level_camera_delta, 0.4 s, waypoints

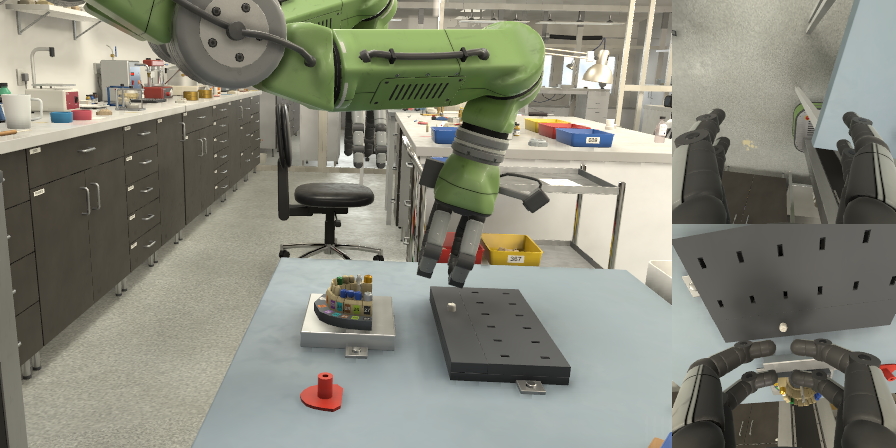R 125 239 724, -23 97 4, -15 0 -99, 14, tips 18 -15 130, 18 15 131, -18 15 130, -18 -15 131. L 51 142 1097, 0 100 0, 9 0 -100, 126, tips 18 74 147, 18 -74 147, -18 -74 147, -18 74 147. Base. Camera 298, 1 24 97, 100 -2 0

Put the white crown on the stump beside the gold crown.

R501532499500501499500t500500501i500501501m500500500r500500500 L499499499 B500499500
